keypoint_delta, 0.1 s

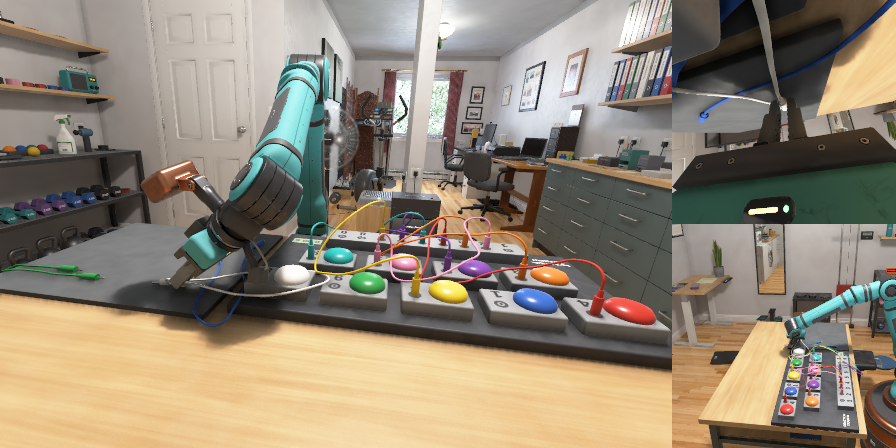R -251 254 497, -69 70 17, -24 1 -97, 11. Base. Camera 289, 1 29 96, 100 -3 0

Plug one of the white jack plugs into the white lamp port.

R492451512537536467546537487 B500500500
